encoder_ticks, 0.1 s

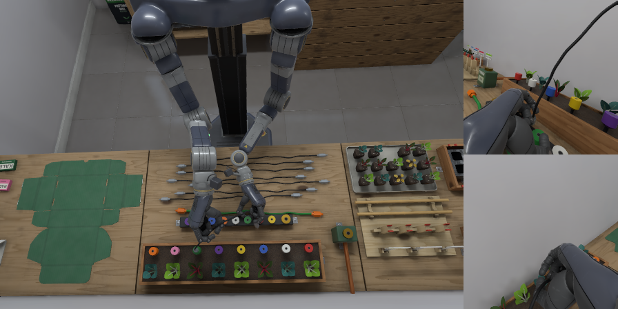R joints -29 44 11 84 -26 -69 79, 675 -32 279, 57 51 -64, 66 -75 0, 0, tips 17 38 106, 19 56 107, 6 44 74, -10 40 66, -21 39 60. L joints -20 11 -13 70 -81 -48 148, 601 64 60, 83 -28 -49, -47 -82 -33, 24, tips 16 -20 106, 17 -74 108, 6 -44 74, -10 -40 66, -21 -39 59. Torso joints 659. Base. Camera 761 57 1143, -37 -4 -93, 2 100 -5
1724,2545,2173,2998,1754,1261,2942,0,17,38,106,19,56,107,6,44,74,-10,40,66,-21,39,60,1817,2178,1896,2842,1128,1499,3733,24,16,-20,106,17,-74,108,6,-44,74,-10,-40,66,-21,-39,59,659,0,0,2048

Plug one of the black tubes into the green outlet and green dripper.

1720,2549,2171,3000,1751,1254,2943,0,17,38,106,19,56,107,6,44,74,-10,40,66,-21,39,60,1817,2177,1896,2842,1128,1499,3733,24,16,-20,106,17,-74,108,6,-44,74,-10,-39,65,-21,-39,59,659,0,0,2048
